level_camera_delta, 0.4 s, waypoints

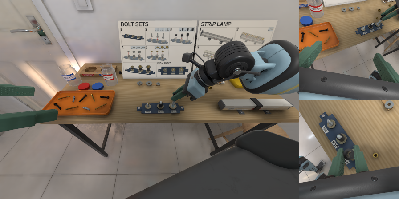R 106 298 288, -50 84 21, 40 1 92, 20. L -230 153 132, 45 64 62, 82 -3 -57, 110. Base. Head -20 48. Camera 1178, 0 74 67, 100 0 0

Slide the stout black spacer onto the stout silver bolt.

R501506500501500499496 L500500500
